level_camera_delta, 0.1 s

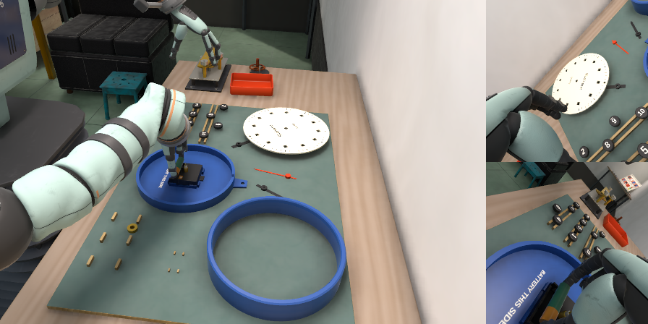R -121 472 618, 0 100 0, 12 0 99, 30, tips 13 10 105, 13 68 105, 5 38 53. L -106 342 853, -7 100 1, -99 -7 12, 81, tips 13 10 103, 18 -89 104, 3 -90 105. Base. Camera 520, 2 60 80, 100 -3 0

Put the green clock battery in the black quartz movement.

R500506500500500500485t501514499i501487499m500500501 L500500500 B500500500
